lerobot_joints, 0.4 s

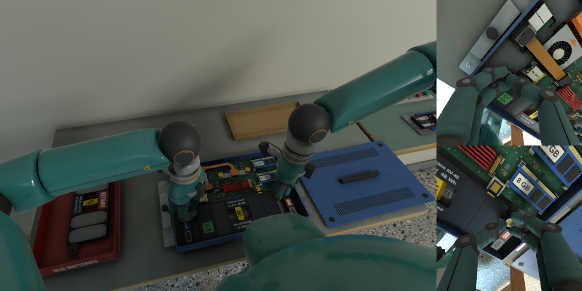R joints 99 54 -99 126 -94 66 -39, 327 -116 42, 0 1 -100, 66 -75 -1, 3, tips 0 -12 145, 12 11 147, -12 6 145. L joints 71 51 -65 126 -102 92 38, 332 113 45, 0 -1 -100, 65 -76 1, 0, tips 0 4 143, 12 -10 146, -12 -4 145. Torso joints 484. Base. Camera 49 127 592, 63 -17 -76, -24 -97 2
{"right_j1.pos": 98.8, "right_j2.pos": 54.3, "right_j3.pos": -98.6, "right_j4.pos": 126.5, "right_j5.pos": -94.0, "right_j6.pos": 65.7, "right_j7.pos": -39.3, "right_grip.pos": 3, "right_thumb_x.pos": 0.0, "right_thumb_y.pos": -12.1, "right_thumb_z.pos": 145.4, "right_index_x.pos": 11.5, "right_index_y.pos": 10.6, "right_index_z.pos": 147.0, "right_middle_x.pos": -11.5, "right_middle_y.pos": 6.2, "right_middle_z.pos": 145.3, "left_j1.pos": 70.8, "left_j2.pos": 50.6, "left_j3.pos": -65.4, "left_j4.pos": 125.5, "left_j5.pos": -102.5, "left_j6.pos": 92.1, "left_j7.pos": 38.2, "left_grip.pos": 0, "left_thumb_x.pos": 0.0, "left_thumb_y.pos": 3.9, "left_thumb_z.pos": 142.6, "left_index_x.pos": 11.5, "left_index_y.pos": -10.3, "left_index_z.pos": 146.2, "left_middle_x.pos": -11.5, "left_middle_y.pos": -3.9, "left_middle_z.pos": 144.6, "t1.pos": 484.3, "forward.pos": 0.0, "left.pos": 0.0, "turn_left.pos": 0.0}

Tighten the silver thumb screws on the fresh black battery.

{"right_j1.pos": 97.9, "right_j2.pos": 54.4, "right_j3.pos": -97.4, "right_j4.pos": 125.8, "right_j5.pos": -94.2, "right_j6.pos": 66.4, "right_j7.pos": 11.9, "right_grip.pos": 0, "right_thumb_x.pos": 0.0, "right_thumb_y.pos": -0.9, "right_thumb_z.pos": 140.9, "right_index_x.pos": 11.5, "right_index_y.pos": 0.8, "right_index_z.pos": 143.0, "right_middle_x.pos": -11.5, "right_middle_y.pos": 2.4, "right_middle_z.pos": 143.7, "left_j1.pos": 73.7, "left_j2.pos": 52.0, "left_j3.pos": -69.6, "left_j4.pos": 125.4, "left_j5.pos": -101.6, "left_j6.pos": 89.1, "left_j7.pos": -13.3, "left_grip.pos": 0, "left_thumb_x.pos": 0.0, "left_thumb_y.pos": -0.2, "left_thumb_z.pos": 141.1, "left_index_x.pos": 11.5, "left_index_y.pos": -3.1, "left_index_z.pos": 143.3, "left_middle_x.pos": -11.5, "left_middle_y.pos": -2.0, "left_middle_z.pos": 143.8, "t1.pos": 483.7, "forward.pos": -0.1, "left.pos": -0.2, "turn_left.pos": 0.0}
